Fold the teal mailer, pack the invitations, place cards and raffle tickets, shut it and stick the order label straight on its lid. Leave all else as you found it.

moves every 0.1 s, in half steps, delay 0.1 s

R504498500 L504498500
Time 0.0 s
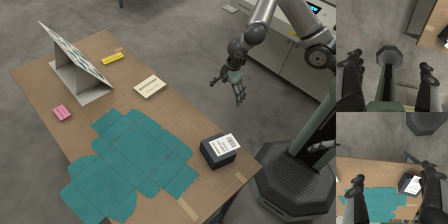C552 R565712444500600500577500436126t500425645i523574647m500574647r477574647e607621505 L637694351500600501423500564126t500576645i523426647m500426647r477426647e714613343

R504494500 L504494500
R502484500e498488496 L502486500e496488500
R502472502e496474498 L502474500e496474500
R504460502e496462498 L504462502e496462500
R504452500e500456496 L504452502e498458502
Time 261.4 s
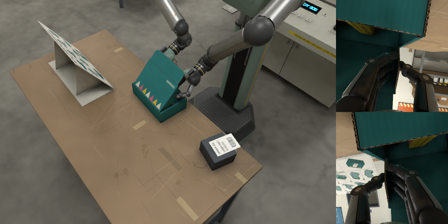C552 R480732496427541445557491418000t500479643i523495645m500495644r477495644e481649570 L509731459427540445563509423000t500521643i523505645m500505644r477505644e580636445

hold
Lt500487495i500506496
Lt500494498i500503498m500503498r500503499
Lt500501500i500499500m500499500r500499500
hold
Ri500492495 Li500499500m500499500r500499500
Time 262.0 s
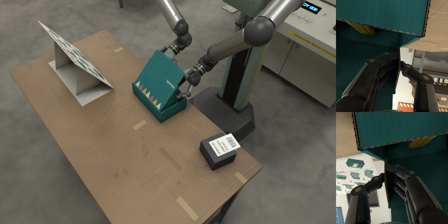C552 R480732496427541445557491418000t500479643i523495645m500495644r477495644e481649570 L509731459427540445563509423000t500522643i523505644m500504644r477504644e580637444

Lt500501500i500498500m500499500r500499500
L500500502t500501500i500497500m500498500r500498500
Lt500506500i500492501m500492501r500493500
Lt500512501i500486501m500486501r500486501
Lt500517501i500485501m500481501r500485501
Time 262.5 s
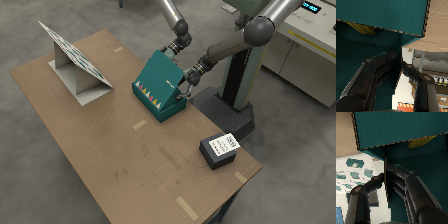C552 R480732496427541445557491418000t500479643i523495645m500495644r477494644e480649570 L509731459427541445563509423010t500527643i523499645m500499645r477499644e580637444

Ri500491494m500495498 Lt500517501i500475502m500479502r500481502
Lt500513501m500478502r500479502
Lt500511500i500482501m500481501r500481501
Lt500506500i500487500m500486500r500484500
Lt500502500i500491500
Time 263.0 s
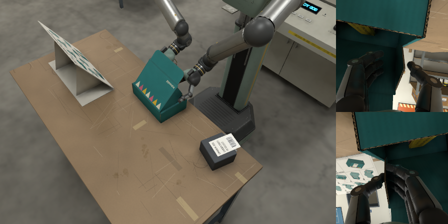C552 R480732496427541445557491418000t500479643i523495644m500495644r477495644e480649570 L509731459427541445563510423059t500546645i523471647m500470647r477471647e580637444

hold
Lt500498500
L517490509t500497500
L537480522t500497500
L548474529t500497500
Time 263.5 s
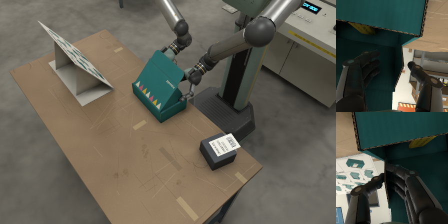C552 R480732496427541445557491418000t500479643i523495644m500495644r477495644e480649570 L512730460427541445563510423064t500546645i523464647m500464647r477464646e581637444

L552474529t500497500
L545478513504500494500t500497500
L536482494507502486500t500496500
L531484482511504481500t500496500
L529484484511504479500t500496500e623550454
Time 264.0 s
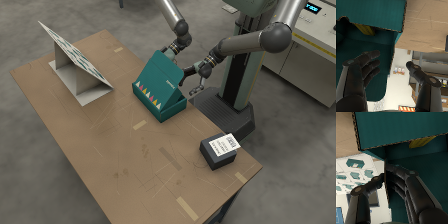C552 R480732496427541445557491418000t500479643i523495644m500495644r477495644e481649570 L523724463429548448563508423060t500542645i523464647m500464647r477464646e593637436

L525484486511504479500t500497500e626584468
L523484483509504481500t500497500e599586488
L521482479507504484500t500498500e564562498
L523482481507504484500e532528500
L523482481507504484500e516496499
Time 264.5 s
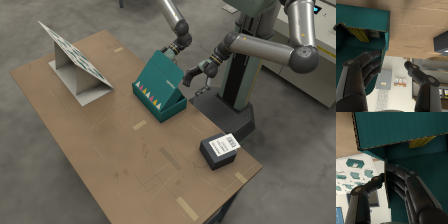C552 R480732496427541445556491418000t500479643i523495644m500495644r477495644e481649570 L530722458437563455561504421056t500538645i523464647m500464647r477464646e622655430

L521482481507504482500e506472494
L519470477510510473500e507450490
L514452473516520463500e513426487
L505438476518530459500e507412492
Re504494494 L493432482516534461500e492408496
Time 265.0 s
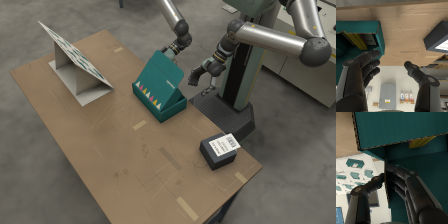C552 R480732496427541445556491418000t500479643i523495644m500495644r477495644e480649570 L536713451452583470551498414056t500538645i523464647m500464647r477464646e626645428

L483434489514536465500e474412504
L476438495512538467500e457416511
L464442502510542469500e441418518
L457452513506546474500e429420526
L447466525501548480500e416426537
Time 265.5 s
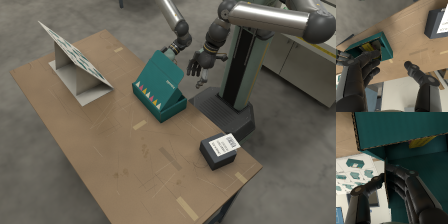C552 R480732496427541445556491418000t500479643i523495644m500495644r477495644e481649570 L530697450474596494515498401056t500538645i523464647m500464647r477464646e619621429

L440474534497548484500e411432546
Rt500513496i500490494m500494497 L436480536497550486500e411442552
L432480538495552488500e409458556
L432482538495550490500e409474558
L432482540495550490500
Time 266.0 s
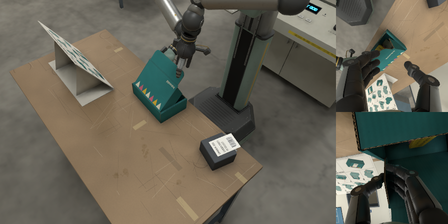C552 R480732496427541445557491418000t500479643i523495644m500495644r477495644e480650570 L515691458486599501472496404056t500538645i523464647m500464647r477464646e596604441

L432482540495552490500
L434484540495552488500
L434490542495550488500
L435498548495548490500
L453524553496532494500
